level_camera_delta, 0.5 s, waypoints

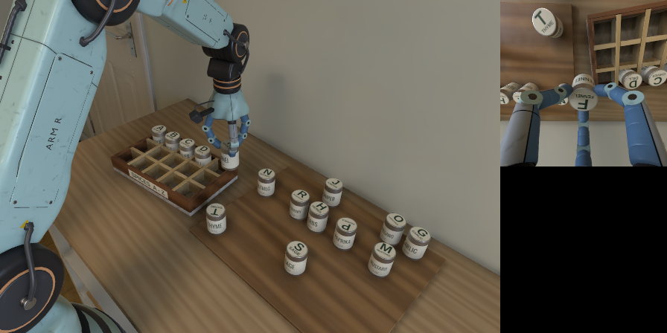R -43 518 739, 1 100 0, -25 0 97, 38, tips 0 -27 146, 23 13 146, -23 13 146. Base. Camera 678, 1 62 79, 100 -1 0

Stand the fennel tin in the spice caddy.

R467512555500471500485t500517493i481488491m521487489
